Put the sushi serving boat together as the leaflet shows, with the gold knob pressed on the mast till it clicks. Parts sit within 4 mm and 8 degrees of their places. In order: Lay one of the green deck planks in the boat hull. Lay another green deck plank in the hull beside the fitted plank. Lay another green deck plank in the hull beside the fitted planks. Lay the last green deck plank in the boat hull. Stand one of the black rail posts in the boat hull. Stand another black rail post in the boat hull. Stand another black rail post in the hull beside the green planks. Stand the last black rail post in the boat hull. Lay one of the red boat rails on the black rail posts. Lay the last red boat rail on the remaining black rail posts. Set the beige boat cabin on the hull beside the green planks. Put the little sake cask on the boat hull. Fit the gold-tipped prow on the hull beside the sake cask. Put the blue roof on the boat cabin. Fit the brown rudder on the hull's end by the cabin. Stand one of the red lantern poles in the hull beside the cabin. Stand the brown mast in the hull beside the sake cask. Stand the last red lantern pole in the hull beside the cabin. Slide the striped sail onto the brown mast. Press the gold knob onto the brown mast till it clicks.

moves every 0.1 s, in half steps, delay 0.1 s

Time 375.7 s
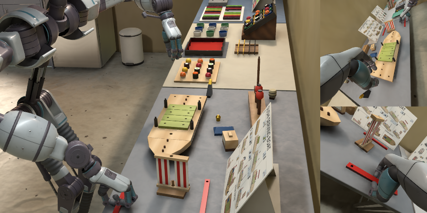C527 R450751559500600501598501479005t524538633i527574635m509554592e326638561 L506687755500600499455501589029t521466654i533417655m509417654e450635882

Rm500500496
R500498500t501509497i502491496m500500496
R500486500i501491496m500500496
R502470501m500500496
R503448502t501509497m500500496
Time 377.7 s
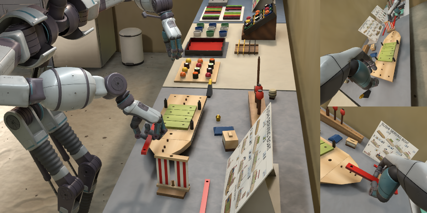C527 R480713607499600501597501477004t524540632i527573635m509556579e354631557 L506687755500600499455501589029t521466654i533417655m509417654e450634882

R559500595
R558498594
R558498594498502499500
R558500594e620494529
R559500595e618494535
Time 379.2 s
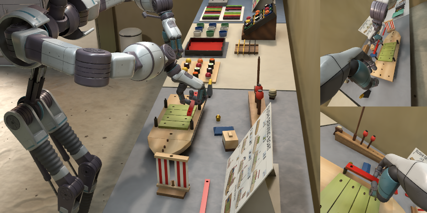C527 R524717678499600500597501475004t524540632i527573635m509556579e438632587 L507687755500600499455501589029t521466654i533417655m509417654e450635882

R508526513
R500518500
R498512499
R500504500
hold
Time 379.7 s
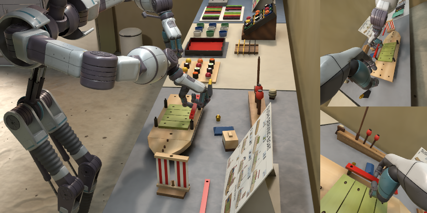C527 R526723681499600500597501475004t524540632i527573635m509556579e443636591 L506687754500600499455501589029t521466654i533417655m509417654e450635882

hold
R500500500
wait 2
R500502500498502499500
R500504500499504494500
R500506500499504492500
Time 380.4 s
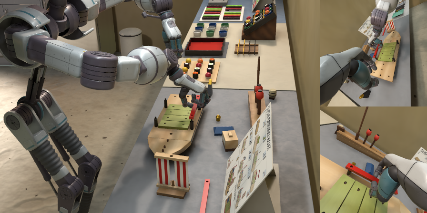C527 R526723681500600500597500474004t524540632i527573635m509556579e443636591 L506687754500600499455501589029t521466654i533417655m509417654e450635882

R501506498499504492500
R501506498499504494500
R500510500
R500512500
R500512500
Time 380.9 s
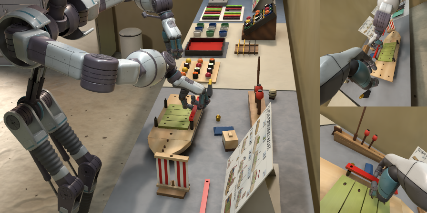C527 R527725681505600499596495471004t524540632i527573635m509556579e443639591 L506687754500600499455501589029t521466654i533417655m509417654e450635882

R500512500
R500512500
R500512500
hold
R500508500
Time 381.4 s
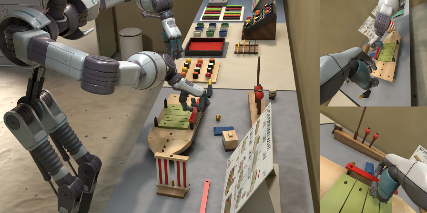C527 R527727681505600499596495471004t524540632i527573635m509556579e443640592 L506687755500600499455501589029t521466654i533417655m509417654e450635882

R500500500
hold
hold
hold
hold
hold
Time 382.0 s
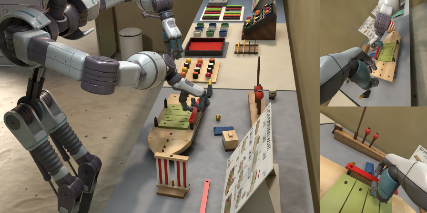C527 R526727681505600499596495471004t524540632i527573635m509556579e443640592 L506687755500600499455501589029t521466654i533417655m509417654e450635882

Rt501505499i501494498
R501500498t500501500i500499500
Rt500499500i500501500
hold
Rt500499500i500501500
Rt500499500i500501500
Rt500495501i499505500
Rt500491501i498510499m500499506
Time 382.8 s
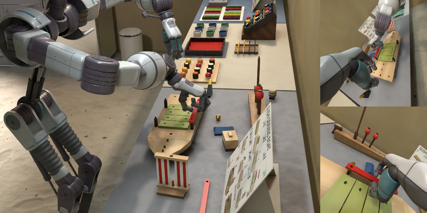C527 R527727681505600499596495471008t524537633i527575636m509556579e443640592 L506687755500600499455501589029t521466654i533417655m509417654e450635882

Rt500494500i499508499m500500507
Rt500499500m500500507
Rt500502500m500500507
Ri500500501m500499506
R500498500m500499505
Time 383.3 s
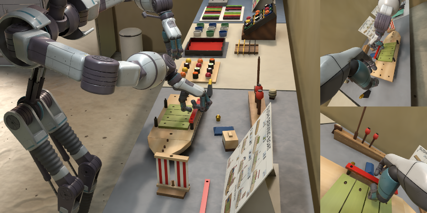C527 R527727681505600499596495471017t524532633i526584635m509555589e443640592 L506687755500600499455501589029t521466654i533417655m509417654e450635882

hold
hold
R500498500
R500492500
R500482500
R500466500
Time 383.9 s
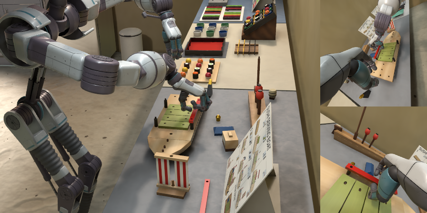C527 R527726681505600499596495471016t524532633i526584636m509554593e443640592 L506687755500600499455501589029t521466654i533417655m509417654e450635882

R500444500
R499426494
R498412479
R500410456500498500500
R499420430
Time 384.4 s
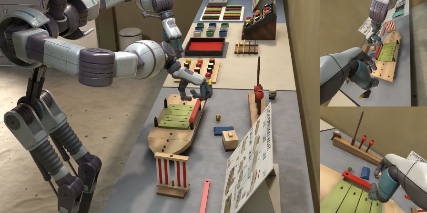C527 R527711679505600499596495471016t524532633i526584636m509554593e440632589 L506687755500600499455501589029t521466654i533417655m509417654e450635882

R497440409500498503500e433460449
R498458397500498503500e426472446
R497472392500498503500e425480450
R496484390
R499488390500498500500
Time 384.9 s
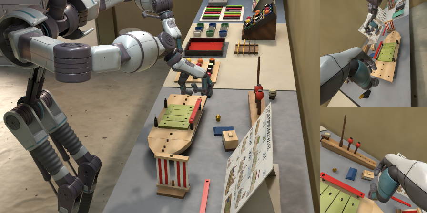C527 R526697656504600499596496473016t524532633i526584636m509554593e423623576 L506687754500600499455501589029t521466654i533417655m509417654e450635882

R497498389
R497500386500498503500
R495500388e435500470
R497498389e437496474
R497500389500498500500
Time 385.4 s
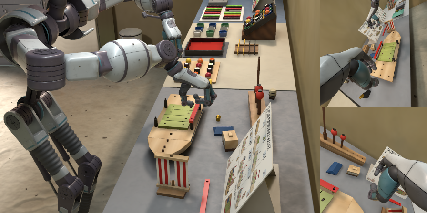C527 R525695627503600500597497475016t524532633i526584636m509554593e405623566 L506687754500600499455501589029t521466654i533417655m509417654e450635882

R497498389
R495502388
R497500389500498500500
R497506389499498502500e465502490
R497512389499498502500e467502491
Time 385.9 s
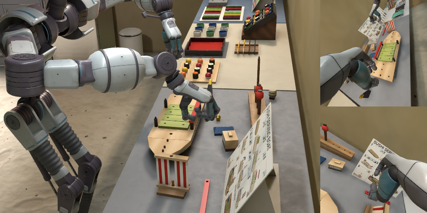C527 R525695599502600500597498477016t524532633i526584636m509554593e391625561 L506687754500600499455501589029t521466654i533417655m509417654e450634882

R497520392e478508493
R497534396500498500500
R498552404
R497568413
R498582429499500502500
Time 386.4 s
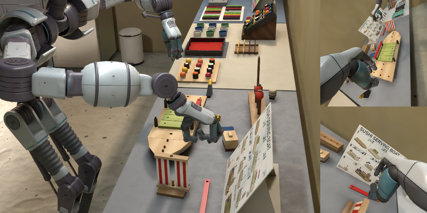C527 R524702572501600501598499479016t524532633i526584636m509554593e385628560 L506687755500600499455501589029t521466654i533417655m509417654e450634882

R499594444499498502500
R498600462e515532503
R499598474e516530505
R499588487500498500500e518530506
R499570494
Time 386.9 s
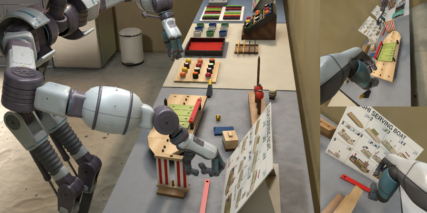C527 R524726558500600501598500480016t524532633i526584636m509554593e388636560 L506687754500600499455501589029t521466654i533417655m509417654e450635882

R500548497
R500528500498500499500
R500514500
R500508500
hold
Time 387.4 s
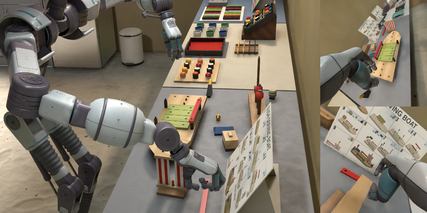C527 R523738557500600501598500481016t524532633i526584636m509554593e391641561 L506687754500600499455501589029t521466654i533417655m509417654e450635882

hold
hold
R499508502
R499518502
R499530502
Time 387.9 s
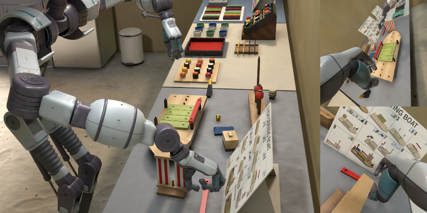C527 R523739557500600500598500481016t524532633i526584636m509554593e391642561 L506687755500600499455501589029t521466654i533417655m509417654e450634882

R500538500
R500542500
R500538500
R500532500
R500524500
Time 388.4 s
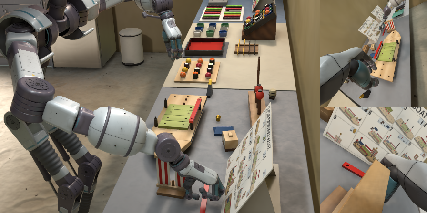C527 R523749557500600501598500480016t524532633i526584636m509554593e393646562 L506687754500600499455501589029t521466654i533417655m509417654e450635882

R500512503
hold
R500500500
hold
Rt500501500i500498500
R500504500t500505500i500495500
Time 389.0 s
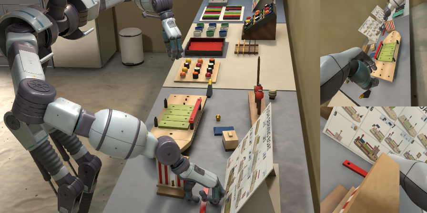C527 R523751558500600500598500481016t524532633i526584636m509554593e394647563 L506687755500600499455501589029t521466654i533417655m509417654e450634882

R500506500i501495500
Ri501495500
R498506499t500502500i500495500
Ri500495501
Rt500502500i500496501
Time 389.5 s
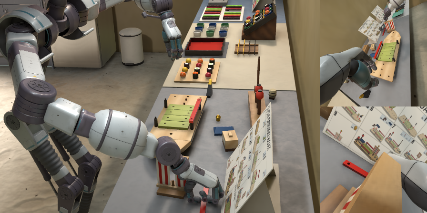C527 R524751558500600500598500481008t524537633i527577635m509554593e394648563 L506687755500600499455501589029t521466654i533417655m509417654e450634882

Rt500503500i500499501
Rt500502499i500498499m500500499
Rt501505497i501495497m500500496
Rt501508496i501491496
Ri501492497m500500496
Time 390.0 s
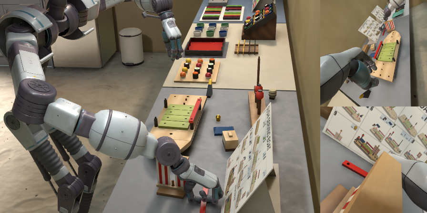C527 R524752558500600501598500480004t524539633i527573634m509554590e394648563 L506687755500600499455501589029t521466654i533417655m509417654e450635882

Rt501508497i502491497m500500496
R498502499m500500496
R499490502m500500496e498488499
R499474502m500500496e495480496
R500448500
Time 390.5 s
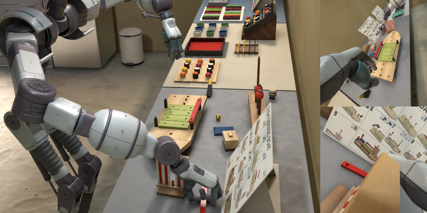C527 R523750558500600500598500480003t524539633i528572635m509554584e394647563 L506687754500600499455501589029t521466654i533417655m509417654e450635882

R498430503t501509497m500500496
R499410509
R497398515
R495394524502502501500m500501499
R491396533e469456492
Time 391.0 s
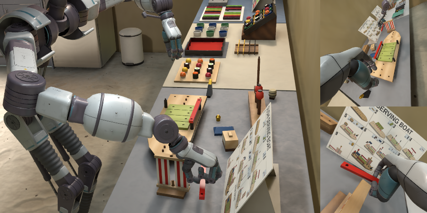C527 R523729560500600500598500480003t524540633i528573635m509555579e389639561 L506687754500600499455501589029t521466654i533417655m509417654e450634882

R489400546e475454494
R485406558
R481418573502502501500
R479432583
R476450594
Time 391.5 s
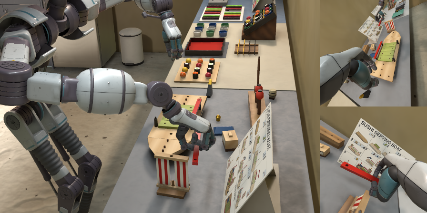C527 R519705574501600501598500479004t524540633i528573635m509555579e382629559 L506687755500600499455501589029t521466654i533417655m509417654e450635882

R474466600502500501500
R472482606e502488501
R473492609e510490503
R473498609502502501500e513494502
R473500609e518496503
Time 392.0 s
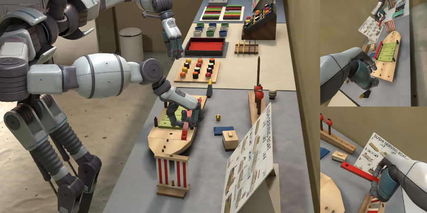C527 R512699601501600501598499478004t524540633i528573635m509555579e380626559 L506687755500600499455501589029t521466654i533417655m509417654e450635882

R473500609e528496506
R473500609502500501500e534500508
R471502608e539502508
R474496607t503508497i501491495e545492513
R471504608502502501500e553496516
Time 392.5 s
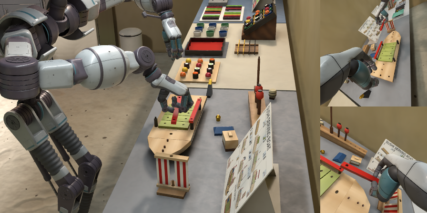C527 R504698628501600501597499477004t524540633i528573635m509555579e387626560 L506687754500600499455501589029t521466654i533417655m509417654e450635882

R473498609e560494519
R470506609e566498521
R473504609e573498526
R474504607e578500532
R472514606502500501500e585506543
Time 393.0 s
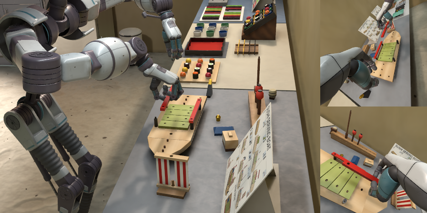C527 R497699656501600502597499476004t525539633i527572635m509555579e403625566 L506687754500600499455501589029t521466654i533417655m509417654e450635882

R472526606502502501500e590512546
R474534603
R476554591
R480566575
R485574551
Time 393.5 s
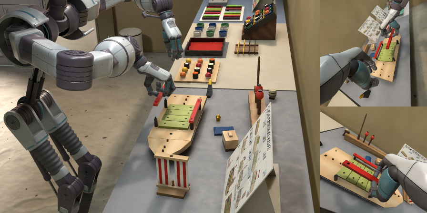C527 R490708682501600502597500475004t525539633i527572635m509555579e426630577 L506687755500600499455501589029t521466654i533417655m509417654e450635882

R490570530
R496554512
R499536502e504520505
R500518500e500508500
R500510500e500504500
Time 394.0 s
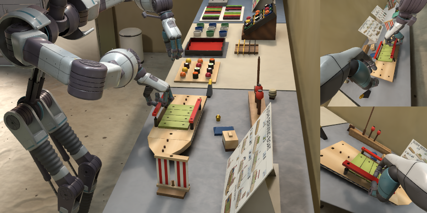C527 R488722687501600502597500475004t525539633i527572635m509555579e434640583 L506687754500600499455501589029t521466654i533417655m509417654e450635882

Re500504500
R500502500501502498500
hold
R500502500500500500500
hold
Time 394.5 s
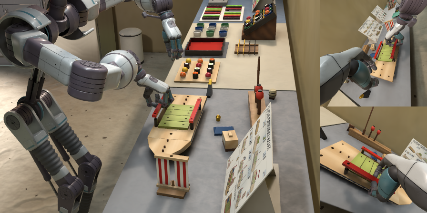C527 R488723688501600503597500474004t525539633i527572635m509555579e433641583 L506687754500600499455501589029t521466654i533417655m509417654e450635882

R500500500
hold
R500502500497498498500
R500506500494498498500
R500510500
R500512500
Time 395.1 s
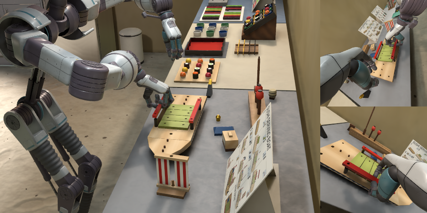C527 R488724687502600500597498475004t525539633i527572635m509555579e434641584 L506687754500600499455501589029t521466654i533417655m509417654e450635882

R500512500
R500512500
R500512500
R498512499
R500510500
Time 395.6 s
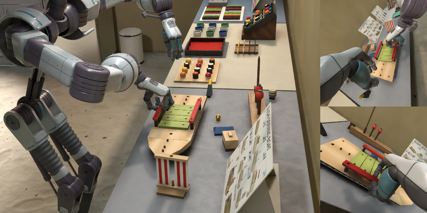C527 R488727688502600500597498475004t525539633i527572635m509555579e435643585 L506687754500600499455501589029t521466654i533417655m509417654e450635882

hold
R500500500
hold
R500500500
hold
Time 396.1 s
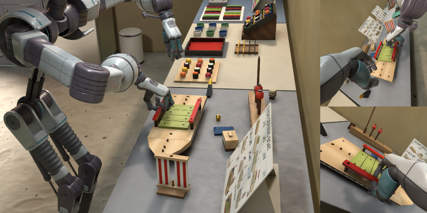C527 R488727688502600500597498475004t525539633i527572635m509555579e435644584 L506687754500600499455501589029t521466654i533417655m509417654e450635882

Rt500508497
hold
hold
Rt500505498i501494497 L507500488500496500500t501502500i500499500m500499500
Rt500501500i500498500 L513500472500494500500t501506500i500495500m500495500
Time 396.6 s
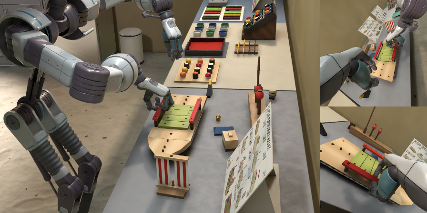C527 R488727688502600500597498475004t525539633i527572635m509555579e435644585 L506687754500600499455501589029t521467654i533417655m509417654e450635882

Rt500499500i500501500 L521500454500490500500t500509500i500492500m500492500
R501500498 L529500440500486500500t500510500i500490500m500490500
Rt500499500i500501500 L537500423500480500500t500511500i500489500m500489500
R500498500i500501500 L542500412500478500500t500511500i500489500m500489500
R500498500t501496500i500504499 L545500404501476498500t500511500i500489500m500489500
